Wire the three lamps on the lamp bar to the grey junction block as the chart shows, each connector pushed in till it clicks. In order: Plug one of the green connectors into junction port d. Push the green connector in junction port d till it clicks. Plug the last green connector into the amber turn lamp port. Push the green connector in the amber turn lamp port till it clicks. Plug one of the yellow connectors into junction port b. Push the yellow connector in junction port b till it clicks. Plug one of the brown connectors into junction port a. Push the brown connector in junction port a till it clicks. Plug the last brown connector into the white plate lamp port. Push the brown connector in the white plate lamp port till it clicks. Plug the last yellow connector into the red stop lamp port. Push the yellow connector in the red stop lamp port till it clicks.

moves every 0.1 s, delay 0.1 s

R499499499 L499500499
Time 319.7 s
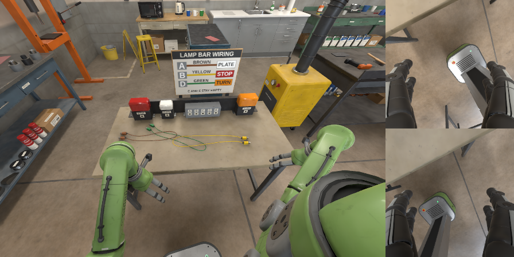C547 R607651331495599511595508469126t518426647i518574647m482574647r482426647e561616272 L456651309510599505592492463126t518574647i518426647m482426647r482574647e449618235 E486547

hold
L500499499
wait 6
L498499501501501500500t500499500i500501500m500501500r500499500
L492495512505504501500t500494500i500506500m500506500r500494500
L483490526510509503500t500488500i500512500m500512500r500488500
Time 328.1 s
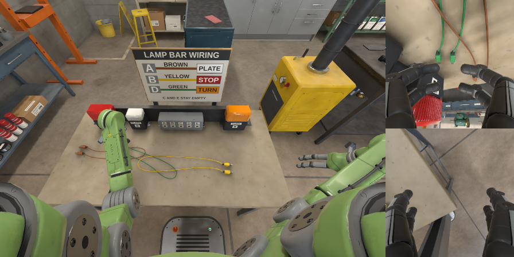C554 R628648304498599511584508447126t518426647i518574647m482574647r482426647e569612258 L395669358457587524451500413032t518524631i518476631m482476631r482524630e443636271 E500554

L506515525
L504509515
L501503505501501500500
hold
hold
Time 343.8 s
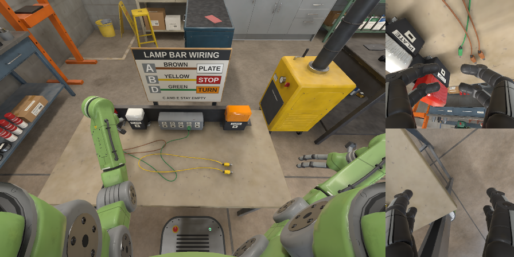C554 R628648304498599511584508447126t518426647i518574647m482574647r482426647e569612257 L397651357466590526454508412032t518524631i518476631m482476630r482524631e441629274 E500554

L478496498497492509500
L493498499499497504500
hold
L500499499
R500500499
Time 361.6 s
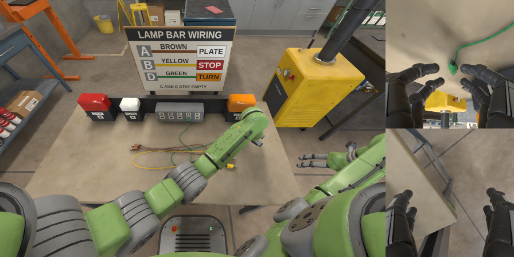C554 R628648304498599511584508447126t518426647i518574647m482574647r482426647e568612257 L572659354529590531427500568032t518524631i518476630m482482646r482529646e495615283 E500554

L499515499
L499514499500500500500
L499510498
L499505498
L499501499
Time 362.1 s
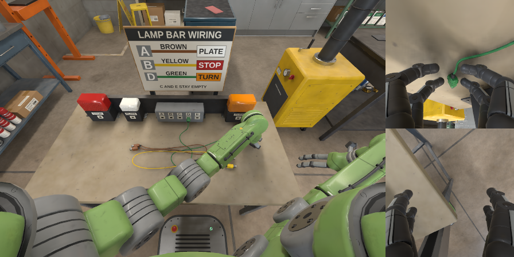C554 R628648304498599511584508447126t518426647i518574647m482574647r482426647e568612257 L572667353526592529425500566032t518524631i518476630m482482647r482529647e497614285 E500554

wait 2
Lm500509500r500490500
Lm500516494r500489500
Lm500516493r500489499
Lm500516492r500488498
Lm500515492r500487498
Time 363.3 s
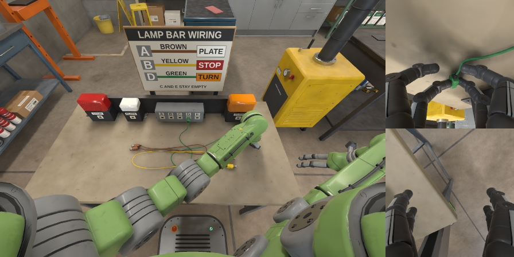C554 R628648304498599511584508447126t518426647i518574647m482574647r482426647e568612257 L572667353526592529425500566032t518524631i518476630m482498641r482522649e497614285 E500554

hold
L499489499
L499478499500500499500
L497472500498498496500
L493474501495495492500
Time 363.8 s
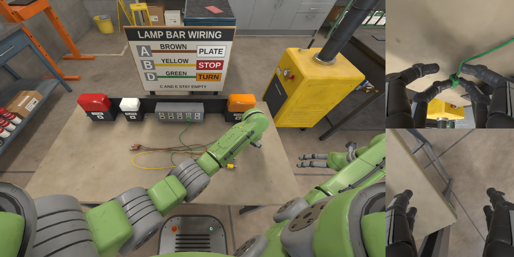C554 R628648304498599511584508447126t518426647i518574647m482574647r482426647e568612257 L572662353527592529425500566032t518524631i518476630m482498640r482523649e497613285 E500554

L492481502492491484500
L491490501488489478500
L491494501486487475500
L491494501486487475500
L491496501487487475500
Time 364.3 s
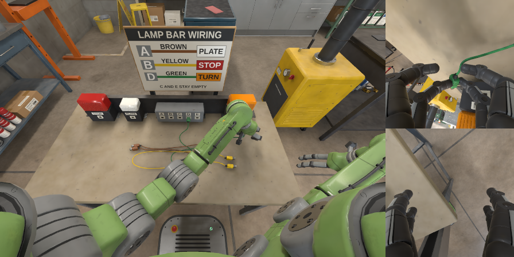C554 R628648304498599511584508447126t518426647i518574647m482574647r482426647e568612257 L569654354549584521420534550032t518524631i518476630m482499640r482523649e487617285 E500554

L491496501487487474500
L491498501486487474500
L491498502486487474500
L492499502487486474500
L493500502487486475500
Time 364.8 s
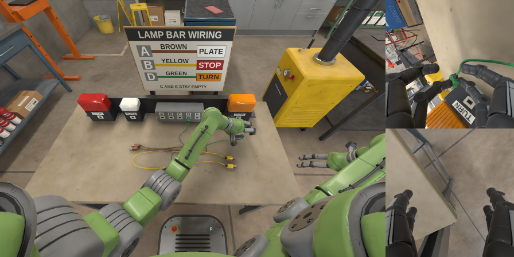C554 R628648304498599511584508447126t518426647i518574647m482574647r482426647e568612257 L566652355578559519438576518032t518524631i518476630m482499640r482523649e474627280 E500554

L492502504489488477500
L491504507491491481500
L494509511495494489500
L497512513
L499508508
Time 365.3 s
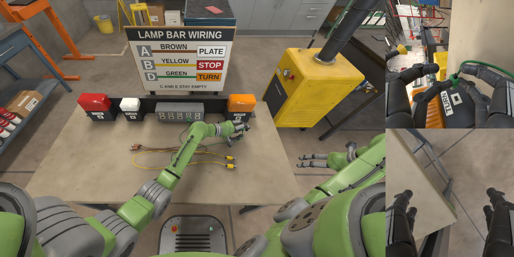C554 R628648304498599511584508447126t518426647i518574647m482574647r482426647e569612257 L563653359590533527467594493032t518524631i518476630m482499640r482523649e468633275 E500554

L499503502
hold
hold
L498498505499498500500
L496498511497496501500
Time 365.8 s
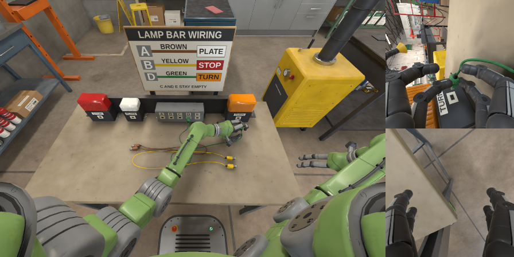C554 R628648304498599511584508447126t518426647i518574647m482574647r482426647e568612257 L563655361590533527468594493032t518524631i518476630m482499640r482523649e469633277 E500554

L495498514497495501500
L495499514497495501500
L498499511
L501500507
L502501504
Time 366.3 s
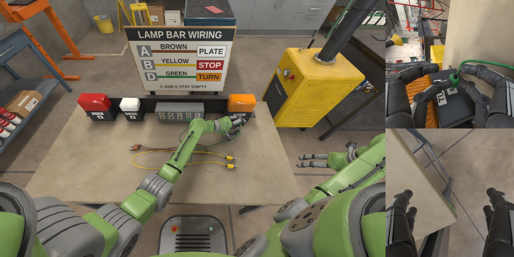C554 R628648304498599511584508447126t518426647i518574647m482574647r482426647e568612257 L561655368588535532467594486032t518524631i518476630m482499640r482523649e470631280 E500554

L501500503
L500500503
L500499503
L500498503
L500499503
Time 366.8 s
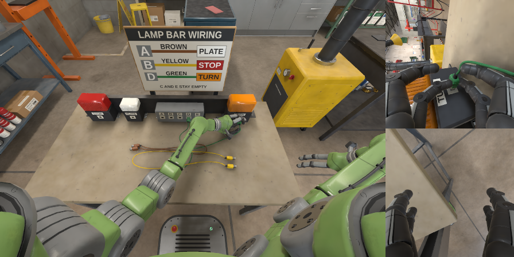C554 R628648304498599511584508447126t518426647i518574647m482574647r482426647e568612257 L562655371588535532467594486032t518524631i518476630m482499640r482523649e471630283 E500554

L499499504
L499498504
hold
hold
hold
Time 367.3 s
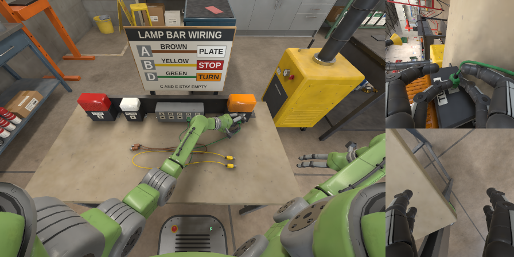C554 R628648304498599511584508447126t518426647i518574647m482574647r482426647e569612258 L562655372588536532467593486032t518524631i518476630m482499639r482523649e471629284 E500554

hold
L500498501
L500498501
L499498502
hold
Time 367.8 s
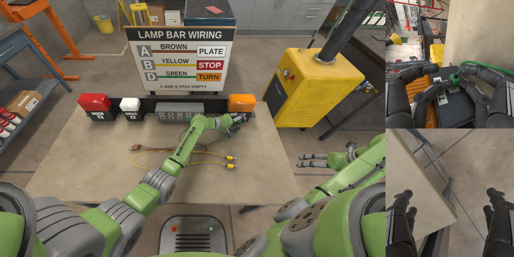C554 R628648304498599511584508447126t518426647i518574647m482574647r482426647e569612257 L563655373588536532467593486032t518524631i518476630m482499639r482523649e472629284 E500554

hold
Lm500490505r500506500
Lm500484507r500511500
Lr500512500
Lm500485504r500508499
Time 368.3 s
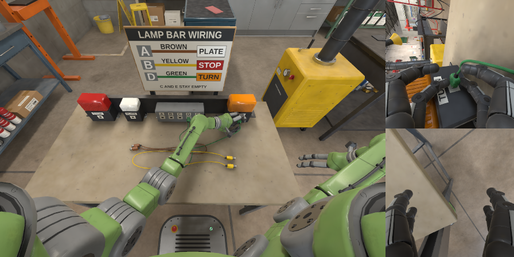C554 R628648304498599511584508447126t518426647i518574647m482574647r482426647e569612257 L563655373588536532467593486032t518524631i518476630m482490644r482529649e472629285 E500554

Lm500496501r500500499
L499499499m500501500r500496498
hold
Lr500497499
Lm500501501
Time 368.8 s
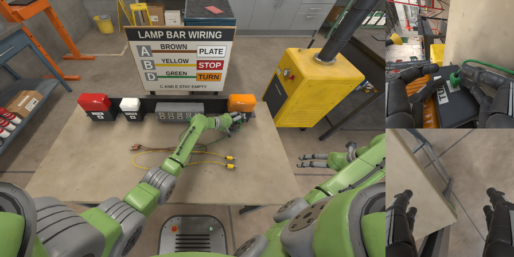C554 R628648304498599511584508447126t518426647i518574647m482574647r482426647e569612257 L562655373588535532467593486031t518524631i518476630m482484646r482531647e472629285 E500554

hold
hold
L500499498m500501500
L500500492503500504500
L501501486506501508500
L501501482507502510500
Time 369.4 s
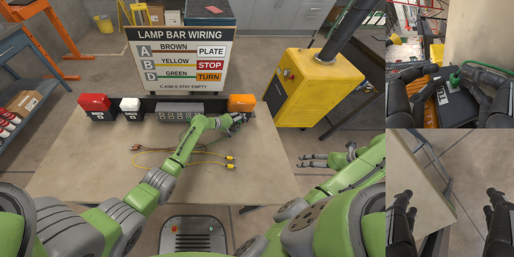C554 R628648304498599511584508447126t518426647i518574647m482574647r482426647e568612257 L563655372587537532465593488032t518524631i518476630m482485647r482530647e471629283 E500554

L501500483507502510500
L500500489504501506500
L500500496502500502500
L499499499
L499499499500500500500
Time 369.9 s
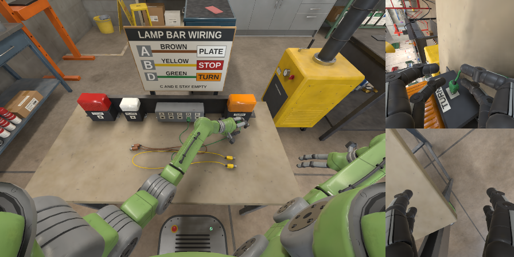C554 R628648304498599511584508447126t518426647i518574647m482574647r482426647e568612257 L563656366583545534453588497032t518524631i518476630m482485647r482530647e471631279 E500554

hold
hold
L500501499
L501502499
L501501499
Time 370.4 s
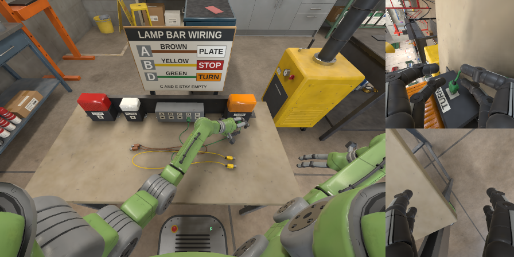C554 R628648304498599511584508447126t518426647i518574647m482574647r482426647e568612257 L563657366582545534453588497032t518524631i518476630m482485647r482530647e471631279 E500554

hold
hold
Lm500509499r500491500
Lm500516493r500487498
Lm500516493r500483495
Lm500516492r500484495
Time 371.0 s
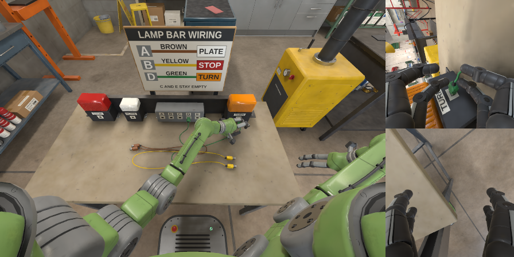C554 R628648304498599511584508447126t518426647i518574647m482574647r482426647e568612257 L564657366582545534453588497032t518524631i518476630m482496644r482521646e472631279 E500554

Lm500515491r500484494
Lm500514491r500484493
Lm500513491
Lr500484493
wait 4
L499500500
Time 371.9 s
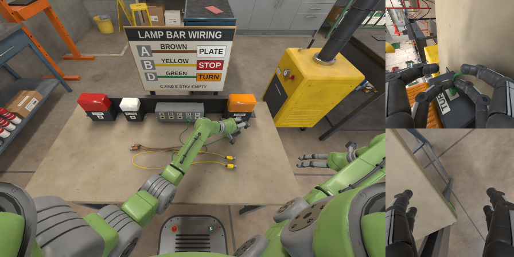C554 R628648304498599511584508447126t518426647i518574647m482574647r482426647e568612257 L564657366582545534453588497032t518524631i518476630m482501640r482516644e471631279 E500554

hold
hold
hold
L500499501
L500499504
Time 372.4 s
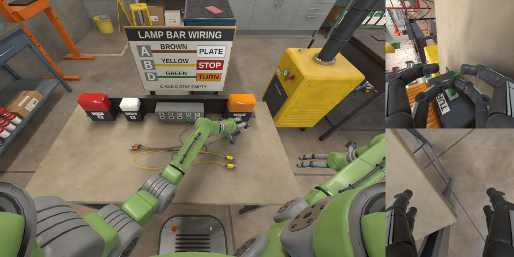C554 R628648304498599511584508447126t518426647i518574647m482574647r482426647e568612257 L564657366582545534453588497032t518524631i518476630m482501640r482516644e472631279 E500554

L500499505
L499499507
L499499508
L500499509
L499498510
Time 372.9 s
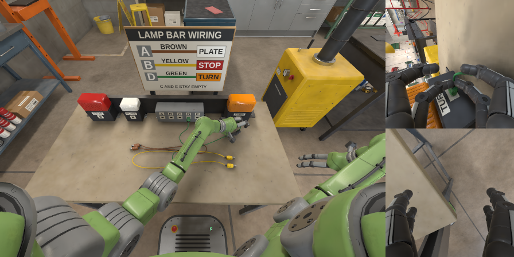C554 R628648304498599512584508447126t518426647i518574647m482574647r482426647e568612258 L564657368583545534453588497032t518524631i518476630m482501640r482516644e472630281 E500554

L499498510
L499498509
L499498509
L499498510
L500498511
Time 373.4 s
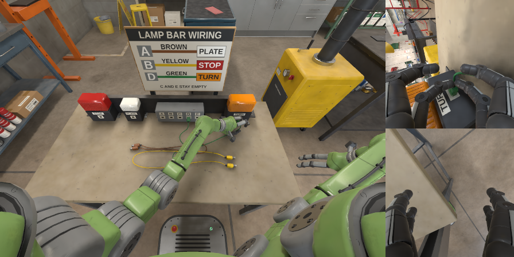C554 R628648305498599512584508447126t518426647i518574647m482574647r482426647e569612259 L565657370582545534453588497032t518524631i518476630m482501639r482517644e473629283 E500554

L500498511
L499498510
hold
hold
L499498508m500481492r500507484
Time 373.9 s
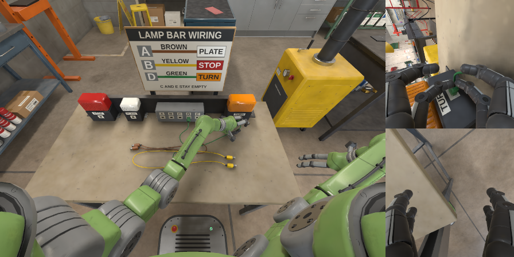C554 R628648305498599512584508447126t518426647i518574647m482574647r482426647e569612259 L565657370582546534453588497032t518524631i518476630m482501639r482517644e473629284 E500554

L499498507m500466486r500510481
L499497504m500466485r500511480
L496495496m500483496r500509488
L488489488t500500499m500499503r500502500
L482481484m500505506r500498507
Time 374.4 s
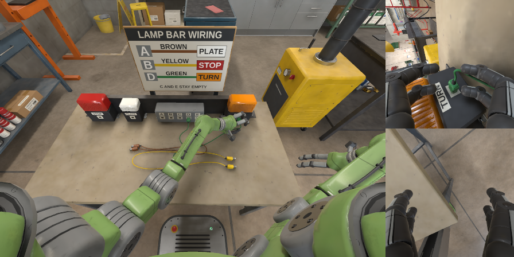C555 R628648304498599511584508447126t518426647i518574647m482574647r482426647e568612256 L563656369582545534453588497032t518524631i518476630m482470626r482528622e473629281 E500554

L482474480502503501500r500496508
L485471477504507503500m500503501r500496505
L487481476509514507500
L488494475514521510500m500501500
L488502473516525511500
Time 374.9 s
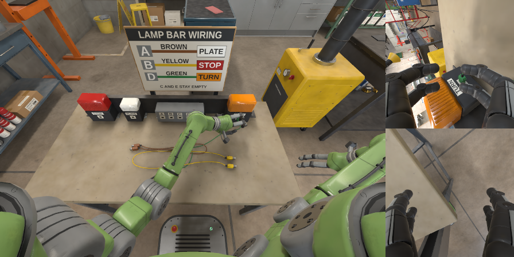C554 R628648304498599511584508447126t518426647i518574647m482574647r482426647e569612257 L555645359583548528447584512032t518524630i518476630m482476630r482524631e467631275 E500554

L488504471517526512500
L487504470517526512500
L487505470517526512500
L487506470517526512500
L488505471517526512500
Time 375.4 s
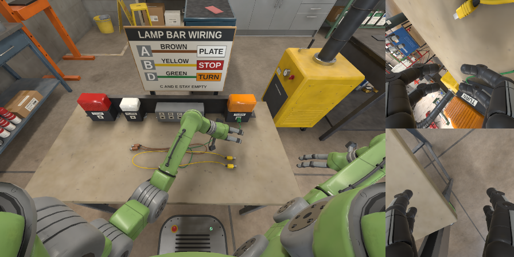C554 R628648304498599511584508447126t518426647i518574647m482574647r482426647e569612257 L549648343579560507448561560032t518524630i518476630m482476630r482524631e465631273 E500554

L488505471517526512500
L489505470517526512500
L489505469517526512500
L488505470517526513500
L488505470517526513500
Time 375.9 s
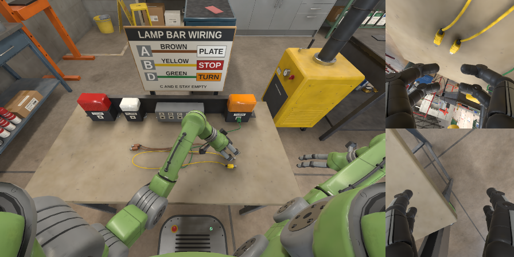C554 R628648304498599511584508447126t518426647i518574647m482574647r482426647e569612257 L543651328565576496474527593032t518524630i518476630m482476630r482524631e465631269 E500554

L489505470516525512500
L490504474514521510500
L492503480511517508500
L496502488506510505500
L498501495
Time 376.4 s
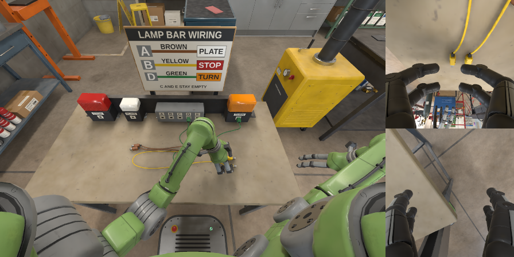C554 R628648304498599511584508447126t518426647i518574647m482574647r482426647e569612258 L538654316549587496508500600032t518524630i518476630m482476630r482524631e465632263 E500554

hold
hold
Lm500507503r500493503
hold
Lm500507503r500493503
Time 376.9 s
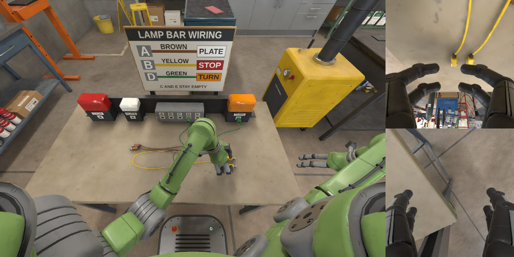C554 R628648304498599511584508447126t518426647i518574647m482574647r482426647e569612257 L537654315548588495509500600032t518524630i518476630m482479632r482522632e465632263 E500554

Lm500507502r500496503
Lm500507502r500499503
Lm500507502r500501503
Lm500507502r500502504
Lm500504502r500503503
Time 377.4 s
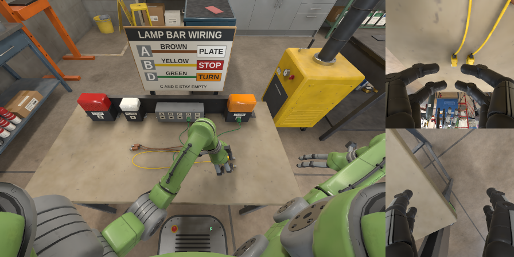C554 R628648304498599511584508447126t518426647i518574647m482574647r482426647e569612257 L537654315548588495509500600032t518524630i518476630m482489636r482518637e465632263 E500554

Lm500501503r500503503
Lm500499503r500504503
Lm500498504r500504504
Lm500497503r500504503
L499502500500500501500m500496503r500504503
L500514501501498506500m500496503r500505503
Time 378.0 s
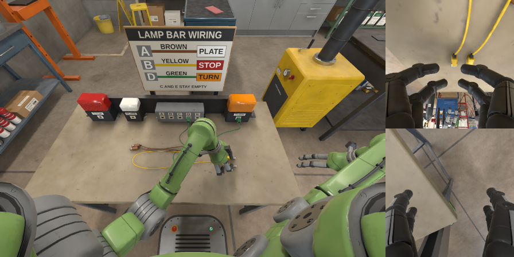C554 R628648304498599511584508447126t518426647i518574647m482574647r482426647e569612257 L537654315548588495509500600032t518524630i518476630m482488641r482524643e465632263 E500554

L501525502501496510500m500496503r500505503
L501526501501496507500m500496503
L500520500m500497503
L499515498
L499510496
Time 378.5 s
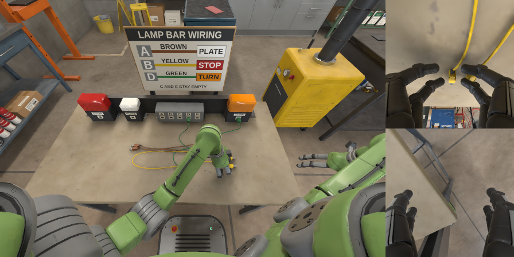C554 R628648304498599511584508447126t518426647i518574647m482574647r482426647e568612257 L538665316539592498505500600032t518524630i518476630m482482646r482530647e466633263 E500554

L499505496
L499501498e502506502
hold
hold
Lm500515495r500491502
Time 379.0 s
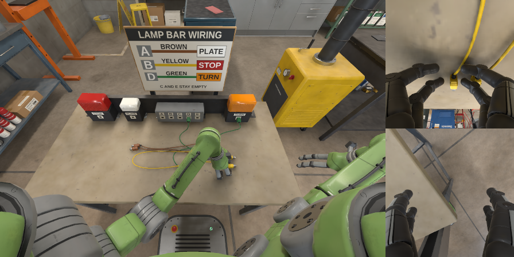C554 R628648304498599511584508447126t518426647i518574647m482574647r482426647e569612257 L538667315539592498505500600032t518524630i518476630m482482647r482529647e465635261 E500554

Lm500516493r500497500
Lm500516493r500490501
Lm500515491r500486497
Lm500514491
Lm500514491r500485496
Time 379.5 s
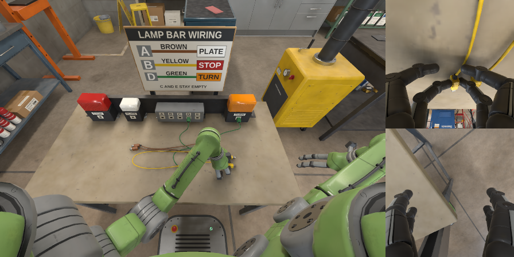C554 R628648304498599511584508447126t518426647i518574647m482574647r482426647e569612257 L538667315539592498505500600032t518524630i518476630m482498640r482523648e465635261 E500554

Lm500514491
hold
hold
Lr500484495
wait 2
L499489499
